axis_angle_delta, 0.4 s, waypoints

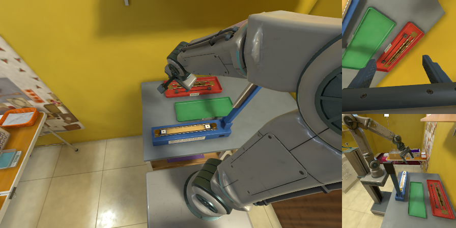R 461 39 332, 52 -8 -85, 65 68 34, 83. Base. Head -8 54. Camera -4 140 760, 58 -8 -81, -14 -99 0

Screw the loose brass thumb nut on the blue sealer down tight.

position: 2.4 -3.3 4.9; rotation: -0.32 -0.38 0.87 16.2; gripper: 8.7
base: 0.0 0.0 0.0
